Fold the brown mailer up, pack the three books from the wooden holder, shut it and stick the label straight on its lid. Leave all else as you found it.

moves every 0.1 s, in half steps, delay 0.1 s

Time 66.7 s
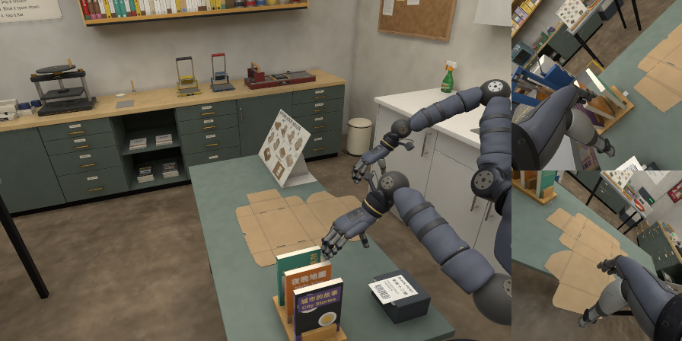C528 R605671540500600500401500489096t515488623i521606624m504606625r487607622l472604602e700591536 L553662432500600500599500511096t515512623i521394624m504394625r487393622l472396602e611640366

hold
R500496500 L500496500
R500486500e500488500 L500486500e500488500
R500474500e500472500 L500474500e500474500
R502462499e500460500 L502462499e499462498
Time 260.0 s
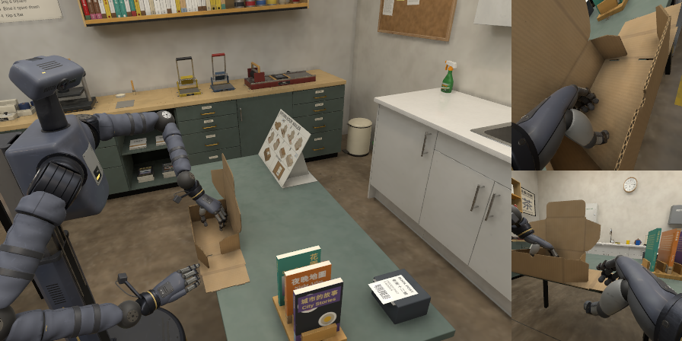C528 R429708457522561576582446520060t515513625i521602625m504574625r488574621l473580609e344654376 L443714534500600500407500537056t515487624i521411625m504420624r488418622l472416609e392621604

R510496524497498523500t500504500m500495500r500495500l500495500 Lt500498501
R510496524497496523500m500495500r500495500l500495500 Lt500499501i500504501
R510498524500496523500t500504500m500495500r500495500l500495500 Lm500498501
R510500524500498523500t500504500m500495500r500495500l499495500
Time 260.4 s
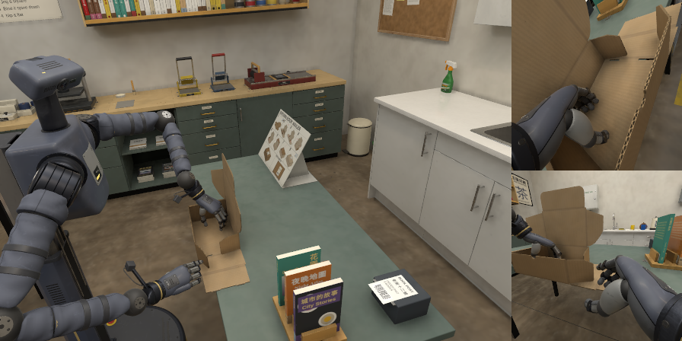C528 R430707462510565575589460523053t515517625i521602625m504568626r488568621l473574609e353650372 L443714534499600501407499537056t515487624i521411625m504420625r488418622l472416609e392621604

R511498526498500524500t500504500m500495500r500495500l500495500 Lt501497500i500505501m500499501
R510498524498500524500t500504500m500495500r500495500l500495500 Lt501496499i500505500
R510498524500498523500t500504500m500495500r500495500l500495500 Lt501495499i500506500
R510498524500498523500t500504500m500494500r500495500l500495500
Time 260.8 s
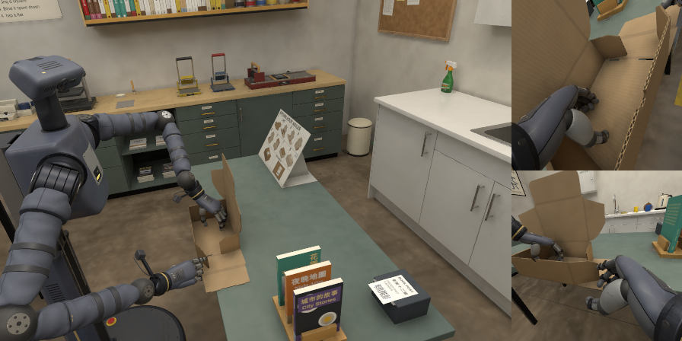C528 R431706467498566575595477523045t515522625i521602625m504562626r488561622l473568609e363648369 L443714534500600500407500537056t515486624i521411625m504420625r488418622l472416609e392621604

R513500525499500522500t500505500m500494500r500495500l500495500 Lt500496500
R531500524499500514500t500505500m500494500r500495500l500495500 Lt500497500i500505500
R550500526t499505500m500494500r500495500l500495500 Li500504500
R562500530t499505500m500495500r500495500l500495500 Lt500498501
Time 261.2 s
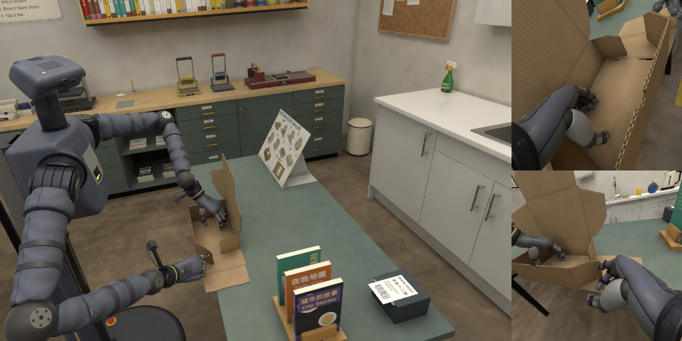C528 R435706472489565575597489524036t516527625i521602625m504555626r488555622l473561609e375646369 L443714534500600500407500537056t515487624i521411625m504420625r488418622l472416609e392622605

R559500539t500505500l500495500 Lt500499501m500498501
R549498550498496501500t500505500l500495500
R537496557495492503500t500505500l500496500
R524494560490484506500t500505500l500497500
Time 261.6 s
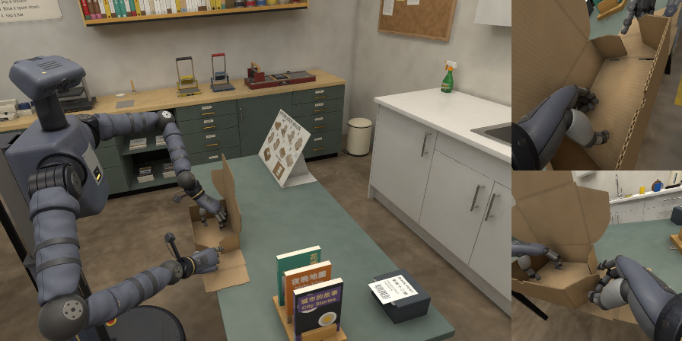C528 R445706481487566574596490526028t515533625i521602625m504550626r488551622l473555609e388649375 L443714534499600501407499537056t515487624i521411625m504421624r488418622l472416609e392621604

R513492560486476508500t500505500
R502492555483472510500t500505500e596456536 Lt500498500
R491492552481470511500t501506500
R482492548481468511500t501502499r499508501l499506501
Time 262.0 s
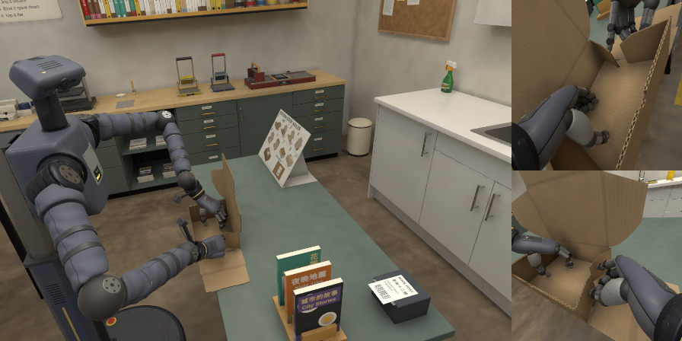C528 R446704493470571563590499543022t514539625i520602625m504550626r488551622l473553609e408643382 L443714534499600501407499537056t515487624i521411625m504421624r488418622l472416609e392621604

R479494543481470511500t502506498i500498501m500499499r500519500l500519500
R472496538485474509500t502509496i500495501m500497498 Lt500499500
R465496535489480509500t502510496i500495501
R472498524494488506500
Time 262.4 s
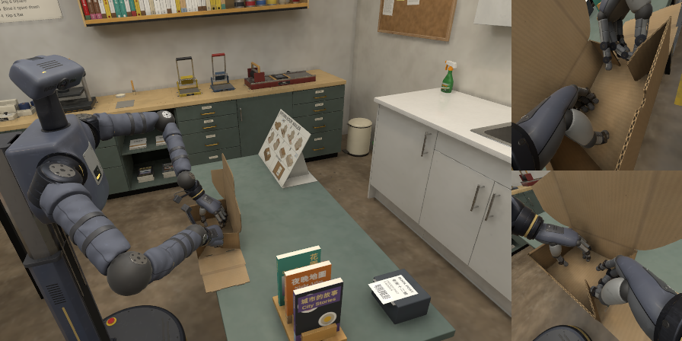C528 R439703500454575547579511560014t515545623i520598626m504550625r488568622l472570610e422635391 L443714534499600501407499537056t515487624i521411625m504421624r488418622l472416609e392621604

R490500511497496502500t500502499i501500500
Rt499497502i501503500m500499500
Rt499496502
Li500503501
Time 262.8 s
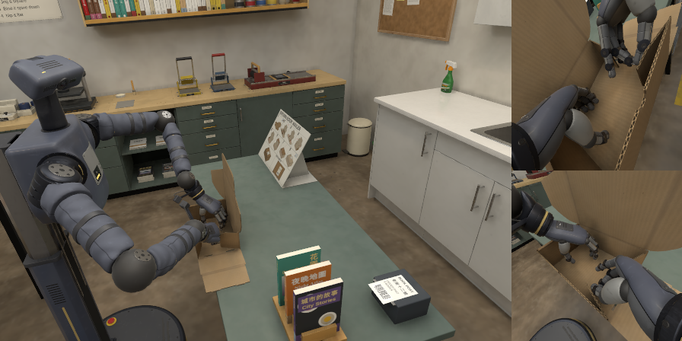C528 R436703502451576543577514562011t516548622i521599626m504550625r488570622l473572609e424636393 L443714534500600501407499537056t515487624i521411625m504421624r488418622l472416609e392621604

Rm500499499
R502502503
Li500504500
Lt500497500i500505500m500499500
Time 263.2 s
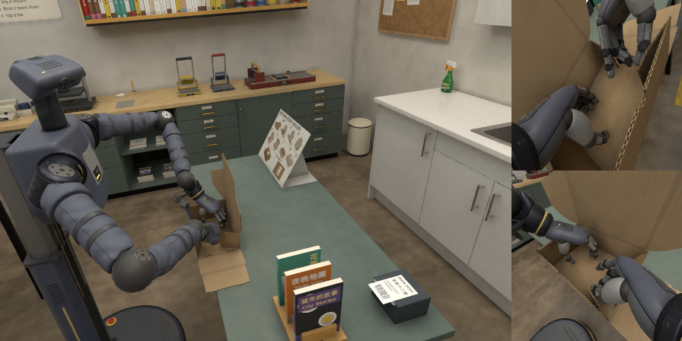C528 R436703502451576544577514562013t516547622i521600626m504549625r488570622l473572609e424636393 L443714534500600500407500537056t515487624i521411625m504420625r488418622l472416609e392621604

R501502502
hold
Lt501498501i500504501
hold
R508494498
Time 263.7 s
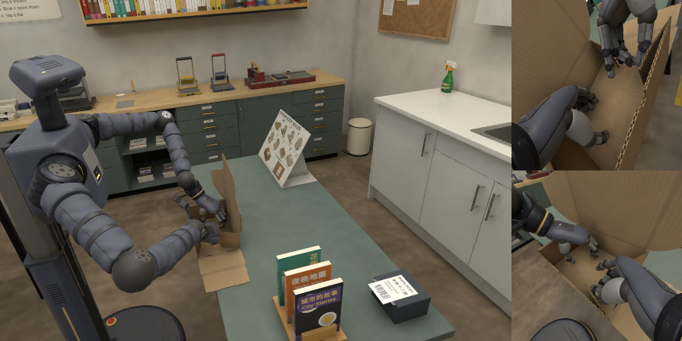C528 R436703502451576544577514562013t516547622i521600626m504549625r488570622l473572609e424636393 L443714534500600500407499537056t515486624i521411625m504420624r488418622l472416609e392621604

R525468483 Lt501497500i500505500
R537450468503500498500t499496501m500501500r500501500l500501500 Lt501494499i500506500
R533456462512504488500t499482504m499516503r499510501l500507500 Li500507500m500501500
R523472461519508477500t499482502i500478501m500513501r500501500l500501500
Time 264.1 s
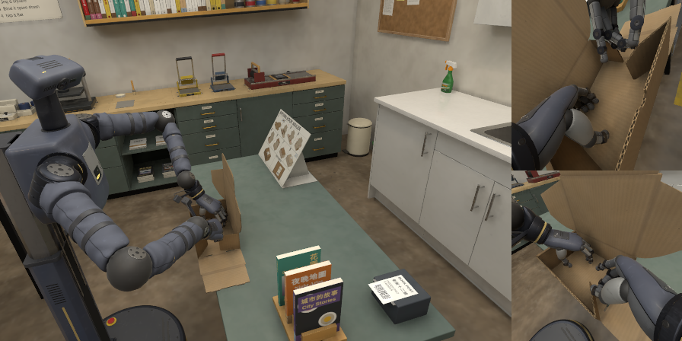C528 R441695498453576545578511562015t516545623i521600626m504550625r488570622l473572609e423631390 L443714534499600500407499537056t515486624i521411625m504420624r488418622l472416609e392621604

R517478459521510473500t499473501i500482500m500525500r500507500l500508500 Lt500495500i500506501m500500501
R517478459520508472500t500472499i500495498m501525498r500512499l500514499 Lt500496501
R517478462518508473500t500470499i500513498m500528499r500522500l500518498 Li500505501
R513484460517506471500t500475500i500520499m500528500r500522500l500518495 Lt500497500
